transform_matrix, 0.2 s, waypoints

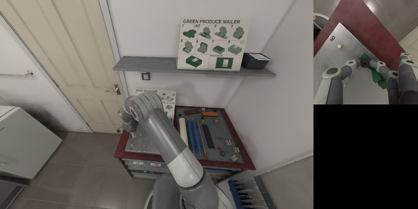R 480 431 66, -2 0 -100, 74 67 -2, 23, tips 0 -26 175, 30 104 173, 0 20 178, -30 105 172. Base. Camera 22 165 891, 72 7 -69, 10 -99 0
matrix: -0.668 0.744 -0.020 0.480 0.744 0.668 -0.001 0.431 0.013 -0.016 -1.000 0.066; gripper: 0.023; thumb: 0.000 -0.026 0.175; index: 0.030 0.104 0.173; middle: 0.000 0.020 0.178; ring: -0.030 0.105 0.172
base: 0.000 0.000 0.000

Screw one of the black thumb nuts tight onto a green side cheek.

matrix: -0.643 0.766 -0.020 0.479 0.766 0.643 0.001 0.433 0.014 -0.015 -1.000 0.067; gripper: 0.026; thumb: 0.000 -0.028 0.176; index: 0.030 0.107 0.171; middle: 0.000 0.021 0.177; ring: -0.030 0.107 0.171
